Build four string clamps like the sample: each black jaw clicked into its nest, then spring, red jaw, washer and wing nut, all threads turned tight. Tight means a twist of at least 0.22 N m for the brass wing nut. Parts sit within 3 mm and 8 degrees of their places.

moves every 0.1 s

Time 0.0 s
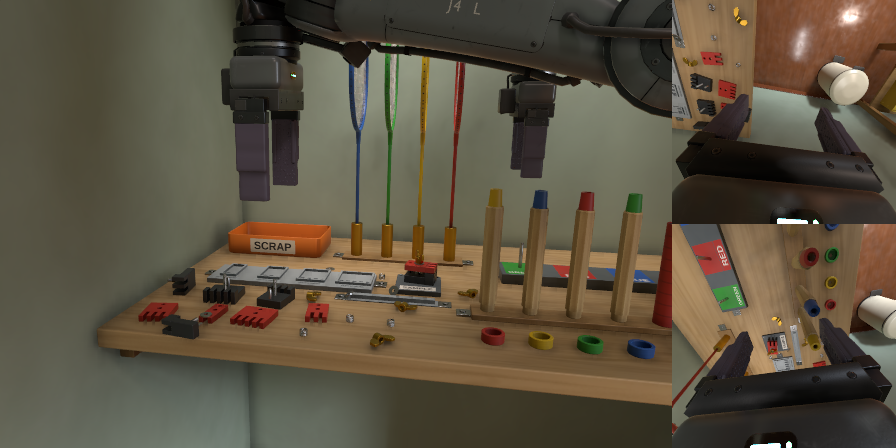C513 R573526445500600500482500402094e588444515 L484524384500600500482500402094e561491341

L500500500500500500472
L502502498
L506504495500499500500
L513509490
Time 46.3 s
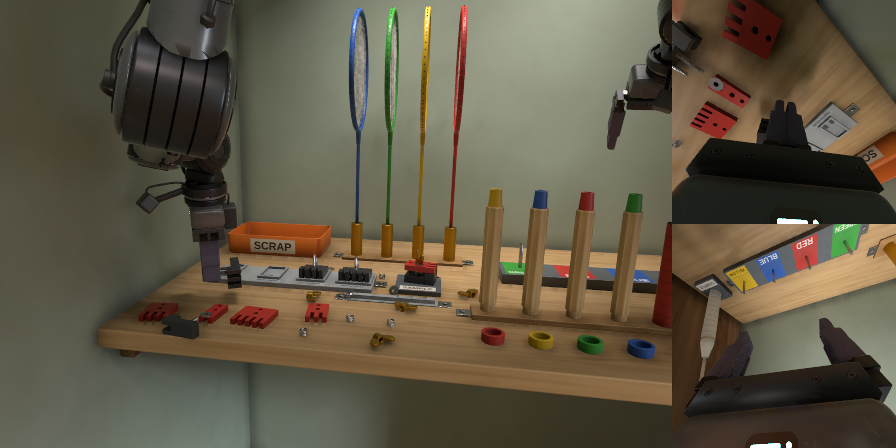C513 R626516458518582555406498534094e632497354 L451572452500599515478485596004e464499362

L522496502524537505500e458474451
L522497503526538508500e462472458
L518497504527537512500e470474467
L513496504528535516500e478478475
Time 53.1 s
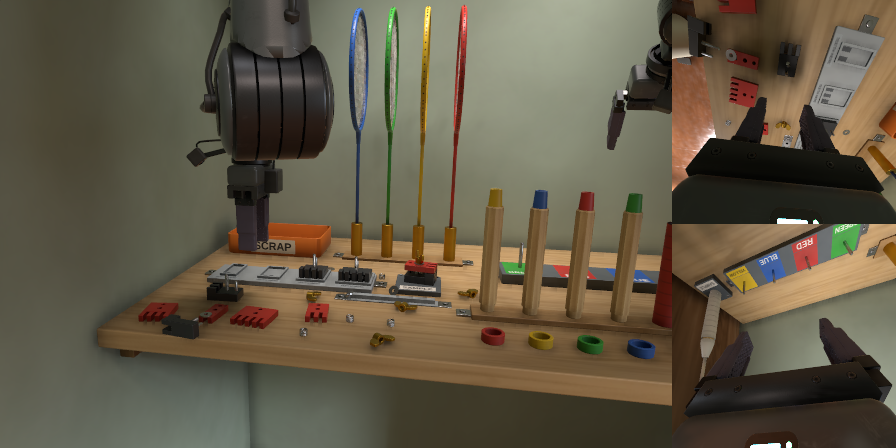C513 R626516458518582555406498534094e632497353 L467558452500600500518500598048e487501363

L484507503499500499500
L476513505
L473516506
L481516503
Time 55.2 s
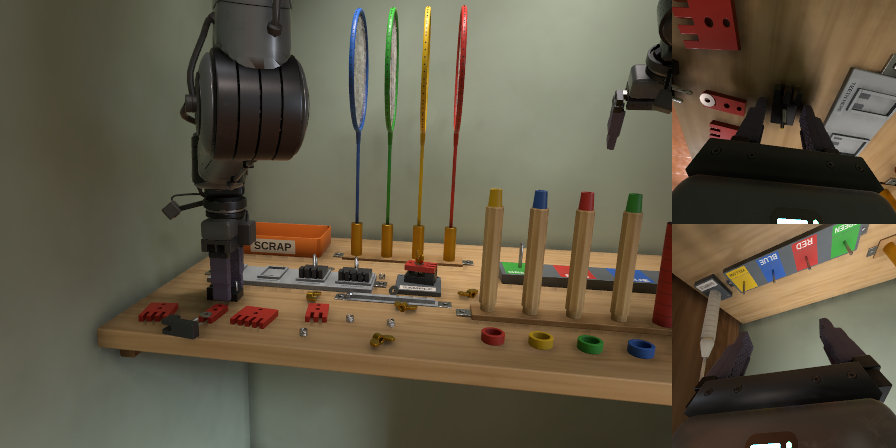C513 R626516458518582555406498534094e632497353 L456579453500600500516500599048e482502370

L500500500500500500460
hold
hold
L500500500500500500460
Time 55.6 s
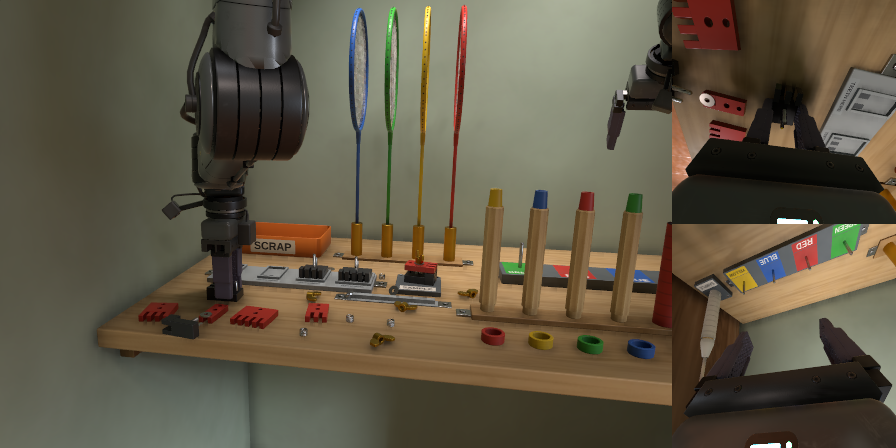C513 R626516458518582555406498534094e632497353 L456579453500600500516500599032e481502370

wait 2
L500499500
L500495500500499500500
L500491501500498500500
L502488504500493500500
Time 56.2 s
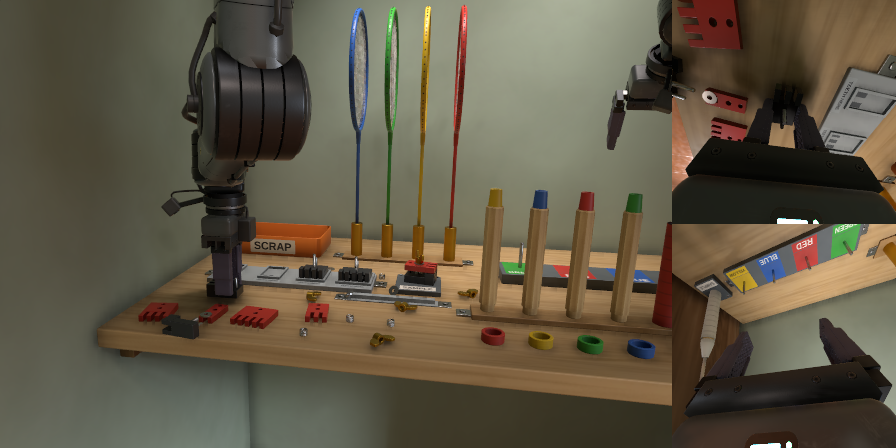C513 R626516458518582555406498534094e632497353 L456577453500600500515500599032e482502369

L505486509500486500500
L509488515500477500500
L512491519500469500500
L514495523500463500500
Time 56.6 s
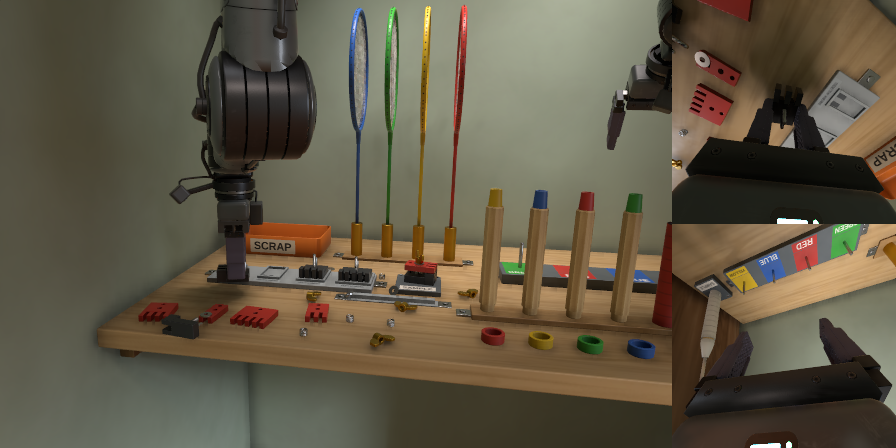C513 R626516458518582555406498534094e632497353 L460572459500600500481500598032e483502373

L515498524500460500500
L515500525500459500500
L515500525500459500500
L515500524500460500500
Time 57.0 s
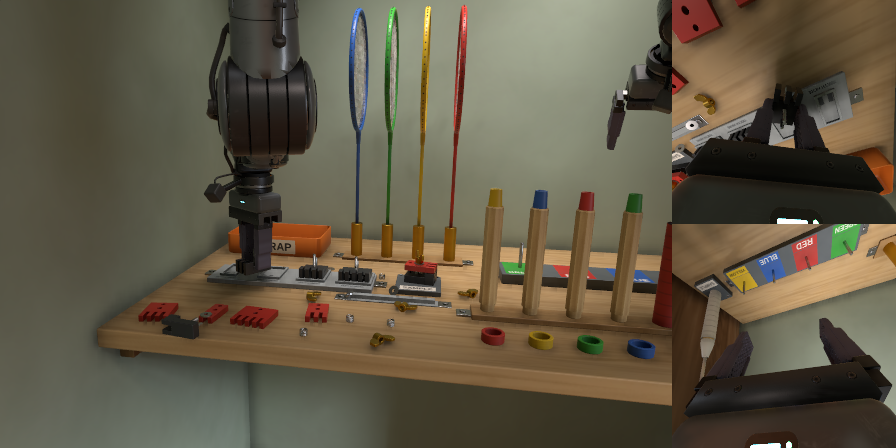C513 R626516458518582555406498534094e632497353 L467572470500600500426500568032e484502383

L514501523500462500500
L511503519500469500500e510496525
L509504514500477500500e510496521
L506504508500485500500
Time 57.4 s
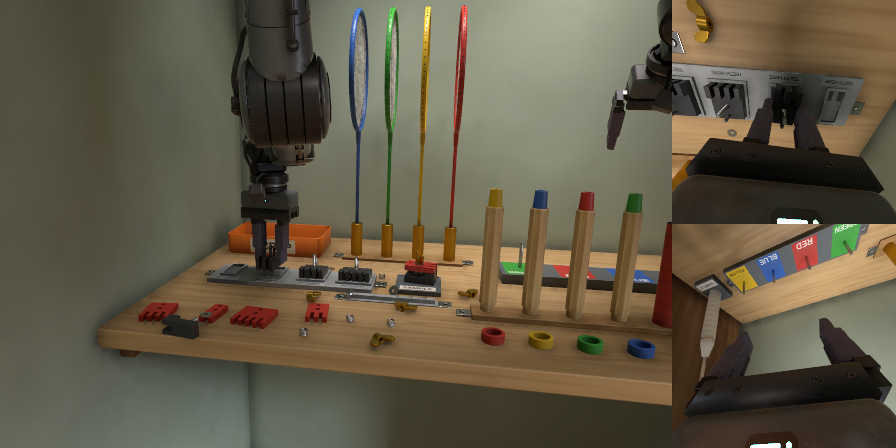C513 R626516458518582555406498534094e632498354 L472573479501600500403501525032e487500394

L502504504500493501500
L500502501500498500500
hold
L500500500500500500500
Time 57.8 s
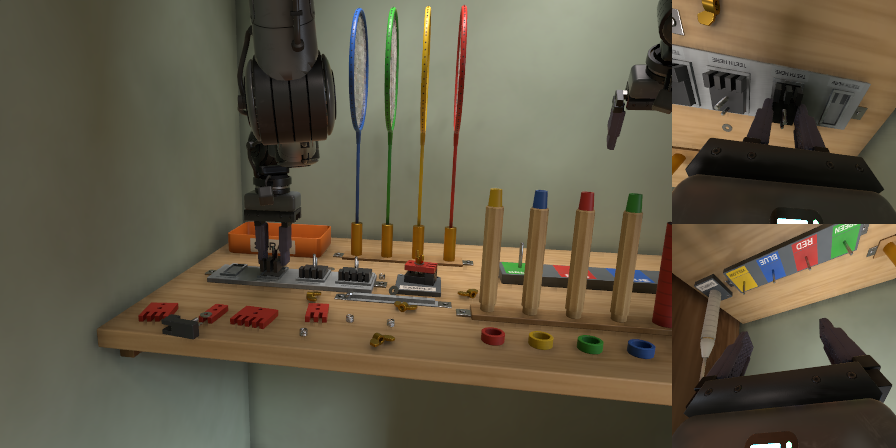C513 R626516458518582555406498534094e631498354 L472574480500600500402500519032e488499396

hold
L500500500501500501500
L499500501505500505500
L499500502508500508500
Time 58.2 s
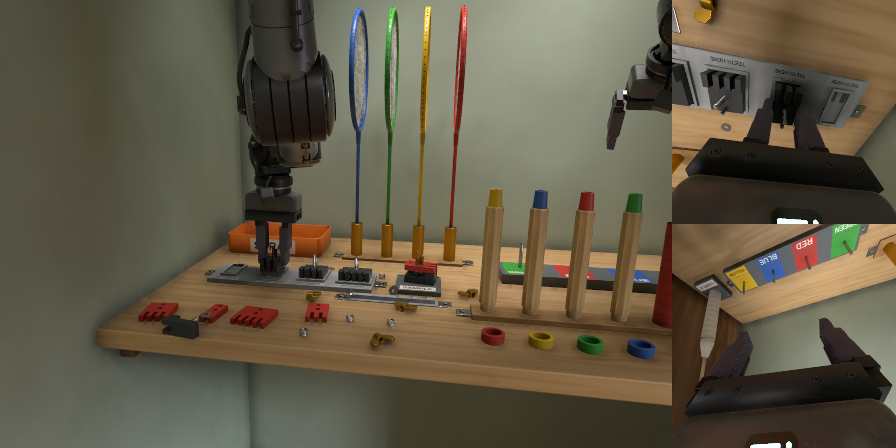C513 R626516458518582555406498534094e631498354 L472574480497600503402496518032e488500394

L500501501505500506500
L500503501
L499503502
L500503500
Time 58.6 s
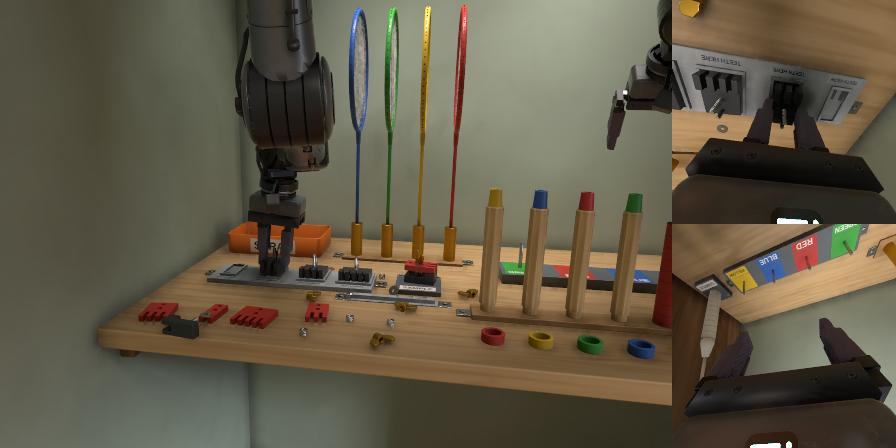C513 R626516458518582555406498534094e631498354 L472575481491599507402490518032e488500392

L502502497
L503501495500500499500
L502503497496500495500
L501505499492500492500
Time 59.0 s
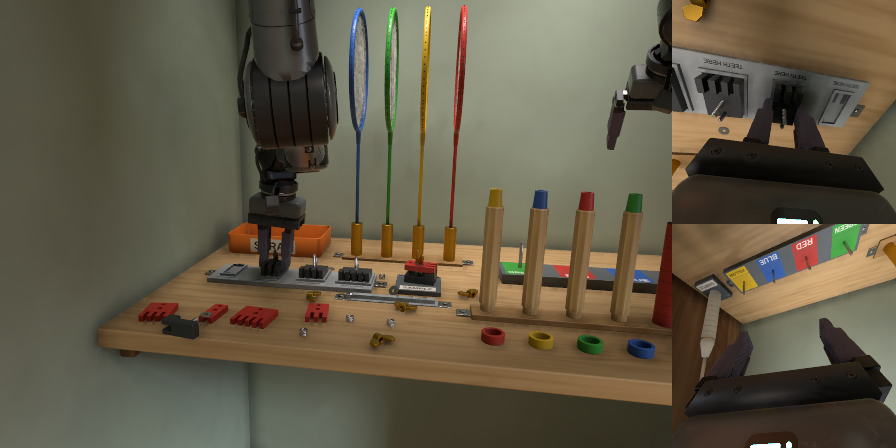C513 R626516458518582555406498534094e631498354 L473575480493599507402492518032e489500393

L501506499494500494500
L500506499
L500508499
L501511498500500500500
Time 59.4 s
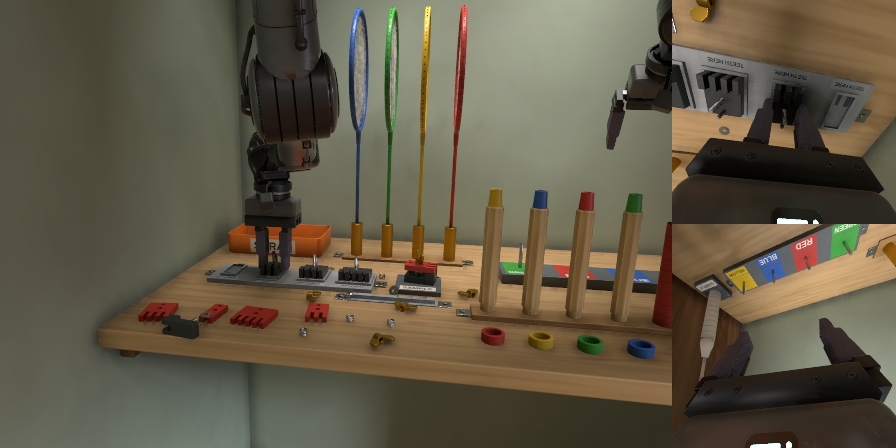C513 R626516458518582555406498534094e632497353 L472576480500600500402500518032e489499397

L501513498
L501514497
L501514497
L501513498
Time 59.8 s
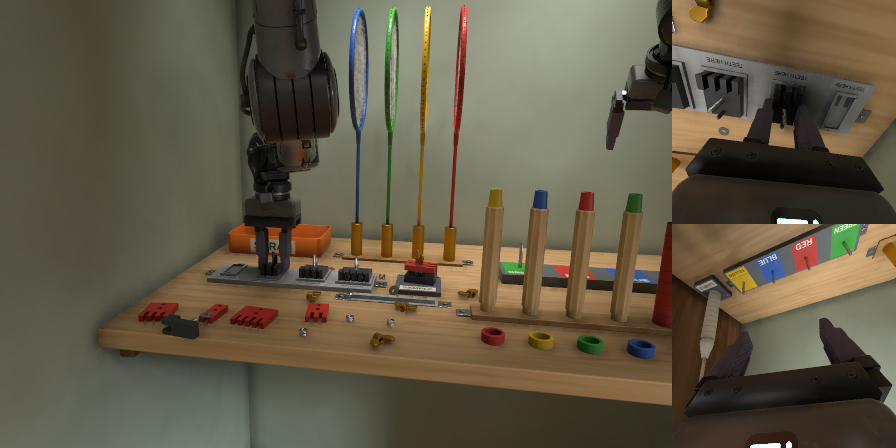C513 R626517458518582555406498534094e632497353 L472577480500600499402500518032e489499397

L501508498
L500504499
L500501500
L501499500
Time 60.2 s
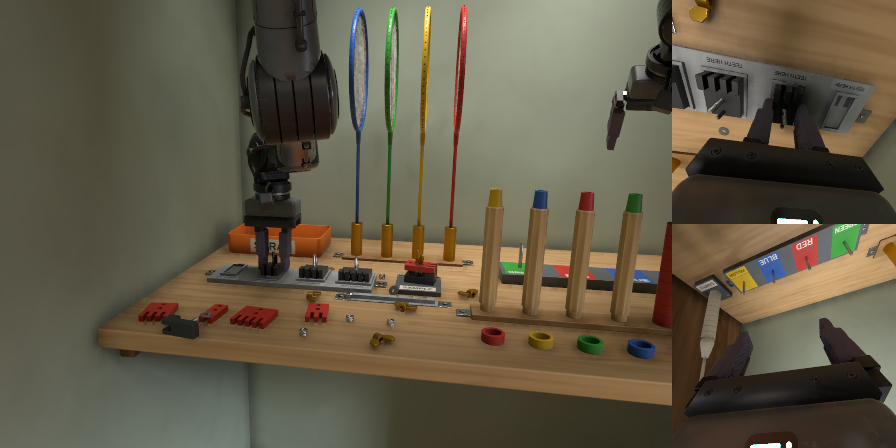C513 R626517458518582555406498534094e631498354 L472577480500600500402500518032e489499397

hold
hold
hold
L500500500
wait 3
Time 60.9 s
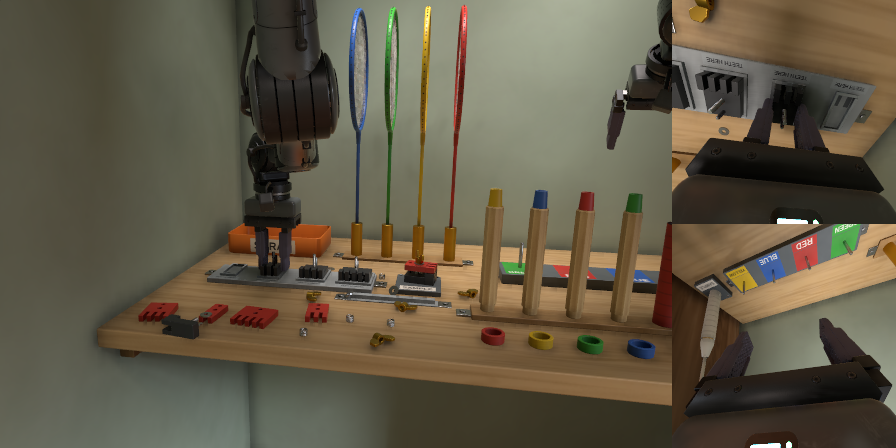C513 R626516458518582555406498534094e631498354 L472577480500600500402500518032e489499397

L501500500500500500510
hold
hold
hold
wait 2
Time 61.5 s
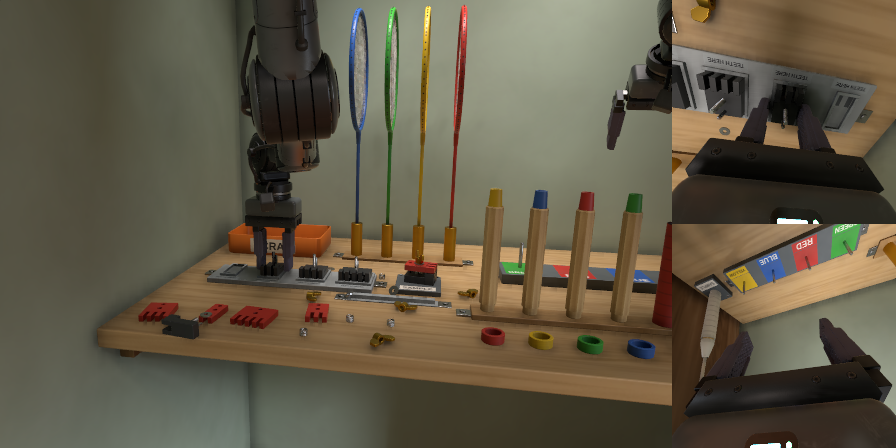C513 R626516458518582555406498534094e631498354 L473577480500600500402500518042e489499397

L499498500
L499491500
L499484499
L497477496
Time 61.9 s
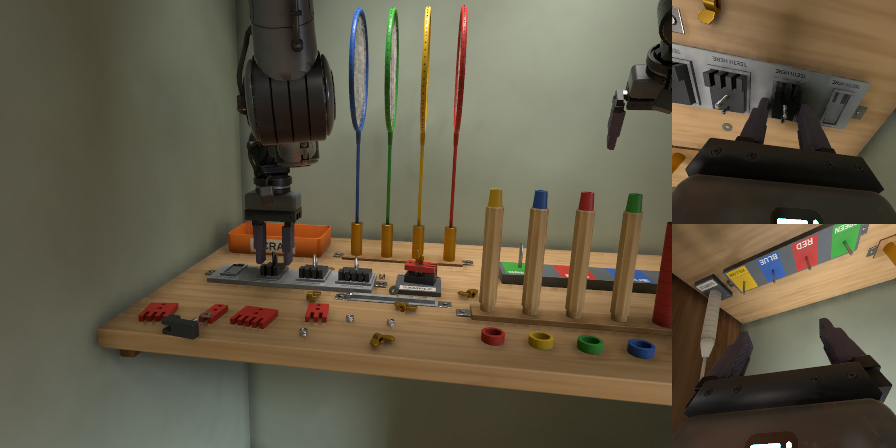C513 R626516458518582555406498534094e631498354 L473573480500600500402500518042e488500395

L492475491500500500526
L484479484
L476487475
L470496467
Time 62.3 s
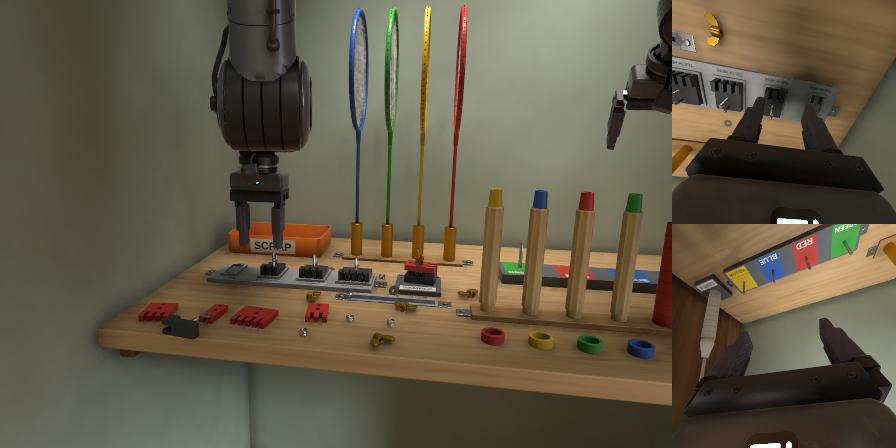C513 R626516458518582555406498534094e631498354 L466563473500600500402500518060e482501387

L467502462499500500500
L468504458496501501500
L471503455493502502500
L476503451489504503500
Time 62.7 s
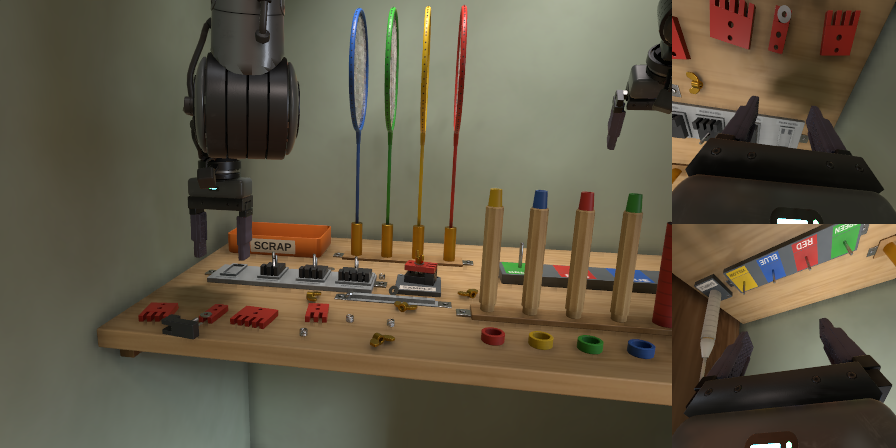C513 R626516458518582555406498534094e631498354 L452564454499600495402500520068e479502374

L482503447486505504500
L489503445483505504500
L495503446483505504500
L499502451485504504500e470489476
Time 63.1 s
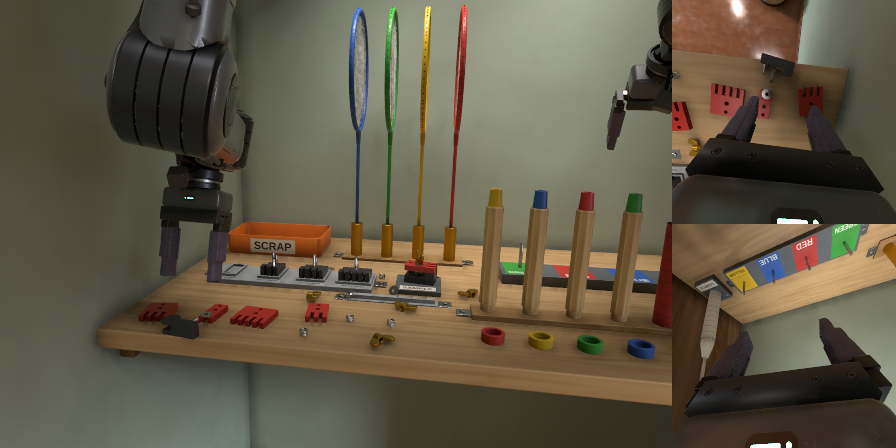C513 R626517458518582554406498534094e631498354 L446566430491596472404499528068e465499360

L501501459487504503500
L501501471491503502500
L501500483495501501500
L501500493
